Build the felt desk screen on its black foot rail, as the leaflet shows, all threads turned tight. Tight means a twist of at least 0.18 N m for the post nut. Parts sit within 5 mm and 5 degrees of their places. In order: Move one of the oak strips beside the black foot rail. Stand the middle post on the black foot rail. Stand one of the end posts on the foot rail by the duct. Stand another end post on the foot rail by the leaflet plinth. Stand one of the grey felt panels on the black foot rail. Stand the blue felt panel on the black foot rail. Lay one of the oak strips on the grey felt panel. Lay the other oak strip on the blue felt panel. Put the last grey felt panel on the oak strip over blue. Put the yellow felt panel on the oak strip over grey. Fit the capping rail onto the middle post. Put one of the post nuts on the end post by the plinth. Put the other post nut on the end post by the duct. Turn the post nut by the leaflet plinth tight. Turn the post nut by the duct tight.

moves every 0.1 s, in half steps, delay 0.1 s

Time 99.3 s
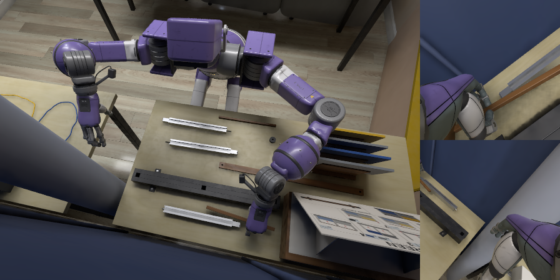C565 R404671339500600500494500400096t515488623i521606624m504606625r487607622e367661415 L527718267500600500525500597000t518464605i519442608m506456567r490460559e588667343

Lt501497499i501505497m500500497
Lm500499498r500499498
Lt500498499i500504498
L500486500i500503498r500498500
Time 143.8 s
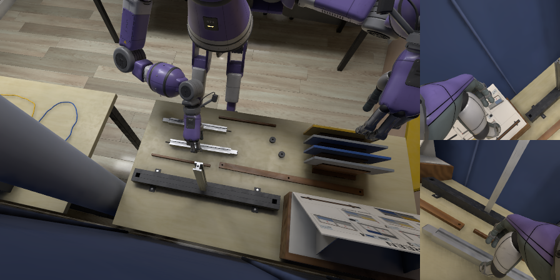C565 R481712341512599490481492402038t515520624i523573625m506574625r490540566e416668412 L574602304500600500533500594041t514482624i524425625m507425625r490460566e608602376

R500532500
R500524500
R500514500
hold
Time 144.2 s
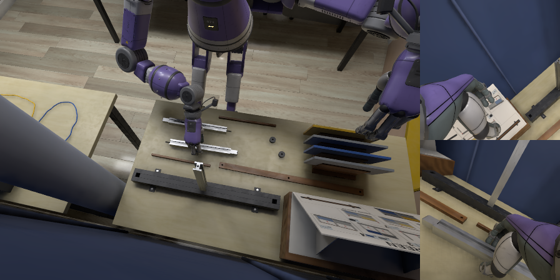C565 R481719341512599490481492402038t515520624i523573625m506574625r490540566e418669414 L574602304500600500533500594041t514482624i524425625m507425625r490460566e608602376

hold
Rt500503500i500498500m500498500
Rt500506500i500492500m500492500
Ri500490500m500490500
Rt500505500i500496500m500495500
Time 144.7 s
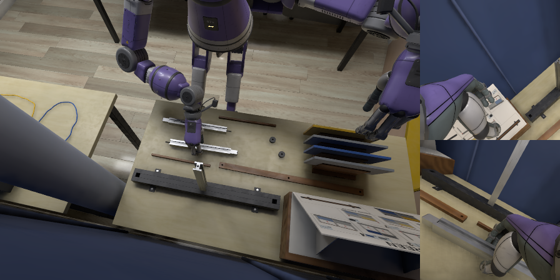C565 R481720341512599489481492402030t515524624i524569625m506569625r490540566e418669414 L574602304500600500533500594041t514482624i524425625m507425625r490460566e608602376

Rt500504500i500501500m500496500
Rt500504500i500502500
Rt500505499i500497499m500497499
Rt502518494i499489497m500491496r500500498
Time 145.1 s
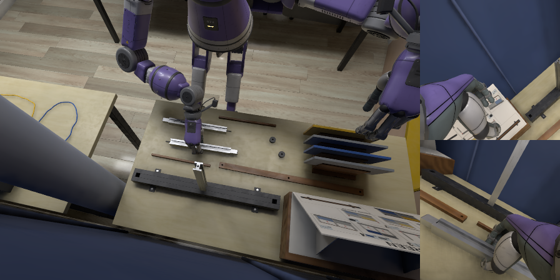C565 R481720341512599489481492402023t515528625i524567625m506565626r490540566e418669414 L574602304500600500533500594041t514482624i524425625m507425625r490460566e608602376

R500496500t503529488i498483495m499486493r500500497
R500482500t503529488m499486493
R500464498500500502500t503527489m499485494r500500497e492492487
R495452495502500512500t502525491m500486495r500500497e500490472
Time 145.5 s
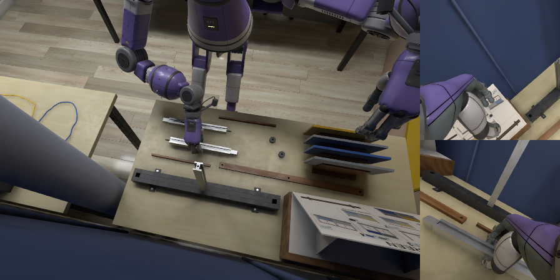C565 R481717341512599489481492402018t515531624i524564625m506564624r490540563e418669414 L574602304500600500533500594041t514482624i524425625m507425625r490460566e608602376

R491446491504500526500t502523491i498487496m500487495e511488460
R479442483505500534500t502521493i499489497m500489496r500500497 L500500500
R466440476507500537500t501517494i499491497m499491496
R453440470507500537500t501515495i499492498m499493497r500501497
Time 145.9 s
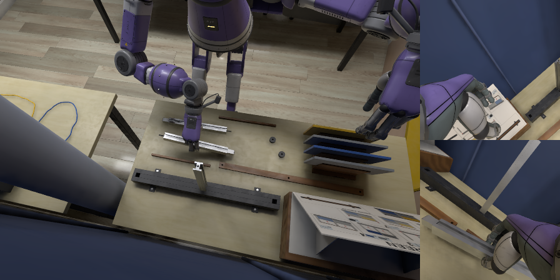C565 R477706338493599492482491402019t515530624i524564625m507564625r490540560e419666406 L574602304500600500533500594041t514482624i524425625m507425625r490460566e608602376

R449442467507500537500t501512496i499494498m499494497
R444444463507500537500t501512497m500494498r500501498
R444446463507498537500r500501498e495458450
R442448462507498537500t501516495i499492498m500492497r500501499e491456453
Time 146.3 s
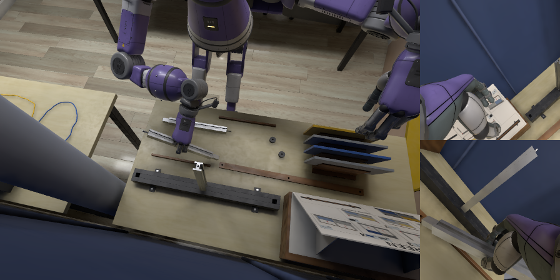C565 R465694331467594497485492402020t515529624i524564625m506563625r490541557e420660396 L574602304500600500533500594041t514482624i524425625m507425625r490460566e608602376

R442450462507498537500t501517495r500502499e492456457
R442454462507498537500i499492498m500491497
R442456460505498538500
R442462462505498538500
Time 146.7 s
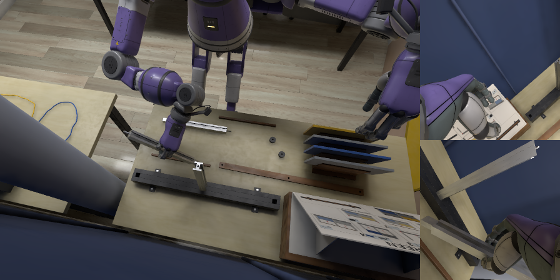C565 R452683323442582501489493401019t515529624i524563625m507563625r490543556e418651387 L574602304500600500533500594041t514482624i524425625m507425625r490460566e608602376

R440466462507498537500t501515496m499492497
R440468464507500537500i499493498m499493497
R445474467507500537500t501514496
R448476473505500538500t501513496i499494498
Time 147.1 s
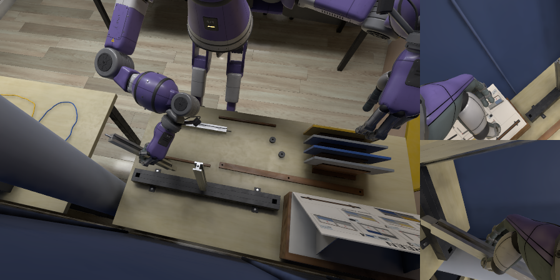C565 R438675316422563504491495401019t515529624i524563625m506563625r490543556e417644381 L574602304500600500533500594041t514482624i524425625m507425625r490460566e608602376

R450478477505500538500t501513497m500494498
R455484480505502538500
R462492485507502537500e508482485
R470504490507502535500t500514496
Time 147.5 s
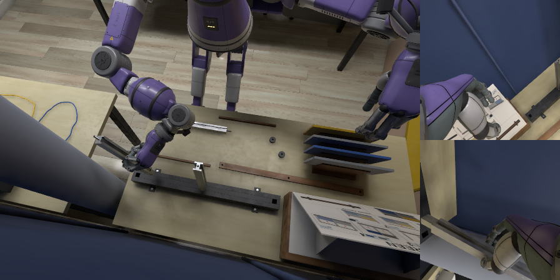C565 R428671311408539507491497400020t516529624i524563625m507563625r490543556e417639378 L574602304500600500533500594041t514482624i524425625m507425625r490460566e608602376

R477512493505504534500t500513497i499494499
R489518495504504528500
R496516499503502520500t500511497
Rt500510497i499495498m499495498
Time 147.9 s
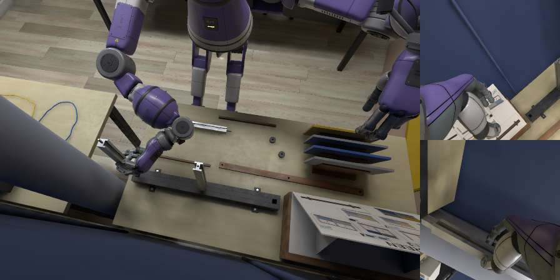C565 R423672310402517511489499401020t516529625i524563626m507563625r490543556e421639376 L574602304500600500533500594041t514482624i524425625m507425625r490460566e608602376

R500502500500500502500t500508498i499496499
Rt500507498m499496499
Rt500509498
Rt500510497m500496498r500496502
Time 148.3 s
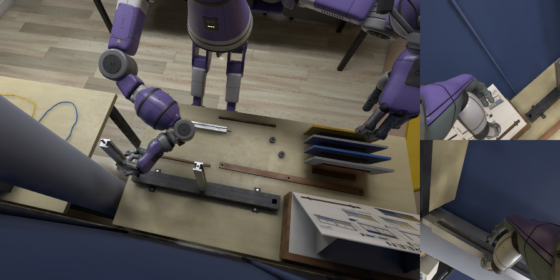C565 R423673310402514511489499401020t516528624i523564626m506563625r490543556e422640376 L574602304500600500533500594041t514482624i524425625m507425625r490460566e608602376

hold
hold
Rr500497501
Rr500498501
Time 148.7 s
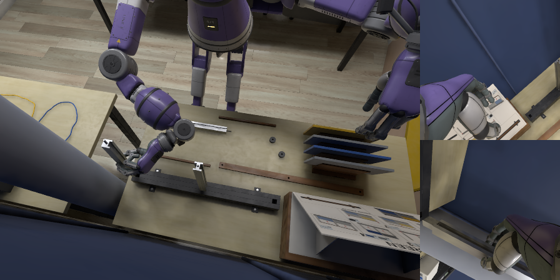C565 R423673310402514511489499401020t516529624i523564626m506563625r490539558e422640376 L574602304500600500533500594041t514482624i524425625m507425625r490460566e608602376

hold
hold
hold
hold
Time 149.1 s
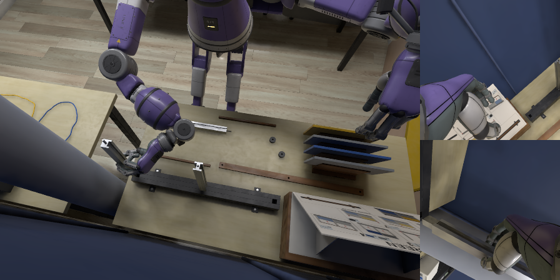C565 R423673310402514511489499401020t516529624i523564626m506564625r490538559e422640376 L574602304500600500533500594041t514482624i524425625m507425625r490460566e608602376

hold
R498502500502500498500
R498504500503500494500
R498506500503500494500
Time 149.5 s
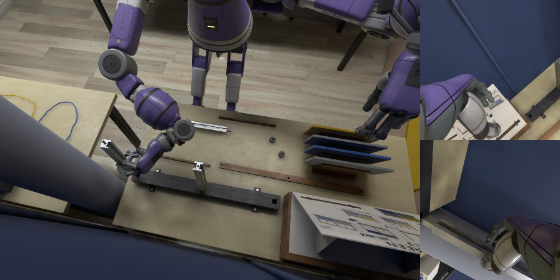C565 R423674310402516511489500401020t516529624i523564626m506564625r490538559e422640376 L574602304500600500533500594041t514482624i524425625m507425625r490460566e608602376

R498508500501500496500
hold
R500502500500500498500
hold
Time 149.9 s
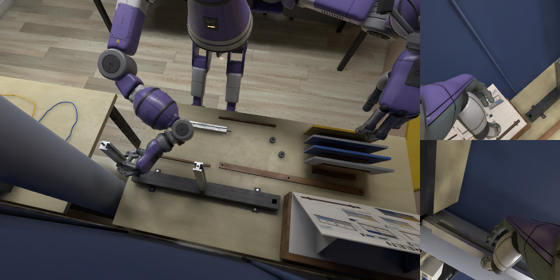C565 R423675310402518511489501401020t516529624i523564626m506564625r490538559e422640377 L574602304500600500533500594041t514482624i524425625m507425625r490460566e608602376

hold
R500506500
R500514500
R502524500
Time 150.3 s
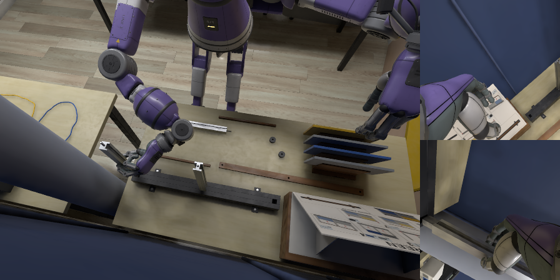C565 R423676310402519511489501401020t516529624i523564626m506564625r490538559e422640377 L574602304500600500533500594041t514482624i524425625m507425625r490460566e608602376

R502530500
R500532500
R500530500
R500520502
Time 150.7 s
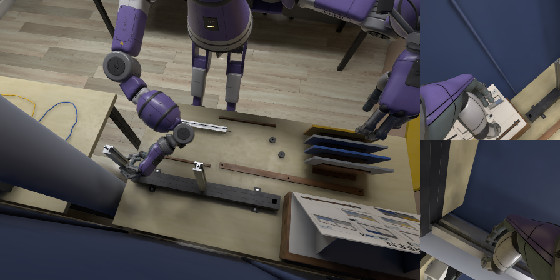C565 R423682310402519511489501401020t516529624i523564626m506564625r490538559e424643377 L574602304500600500533500594041t514482624i524425625m507425625r490460566e608602376

R500506500500500498500
hold
hold
R500502500t500507498i500497499m500497499 L481516507
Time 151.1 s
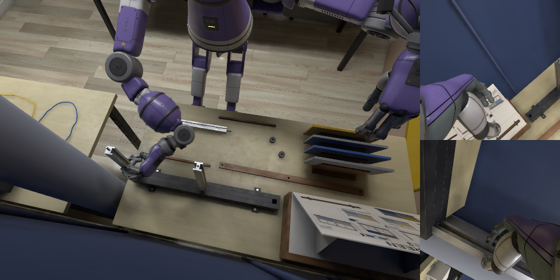C565 R423684310403520511489501401020t515529624i523564626m506564625r490538559e425644378 L574602304500600500533500594041t514482624i524425625m507425625r490460566e608602376

R502500500t500502500i500499500m500499500 L462534515502500500500
Rt500499500i500501500m500501500 L443550522
Rt500499500i500502500m500502500 L431560528504498501500
Rt500498500i500502500m500502500 L424566531504498501500
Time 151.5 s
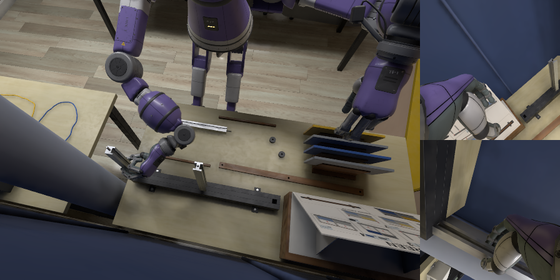C565 R423684310403520511489501401022t515527624i523565626m506564625r490538559e425644378 L565610308500600501533499594041t514482624i524425625m507425625r490460566e609604379

R506500499t500498500i500503500m500503500 L424566531504498501500
R524496497t500495500i500507500m500506500r500500501 L422570531504498501500
R544492496500500498500t500492500i500509500m500509500r500501504 L424568531504498501500
R549490501498500488500r500501504e521494489 L422568533504498501500
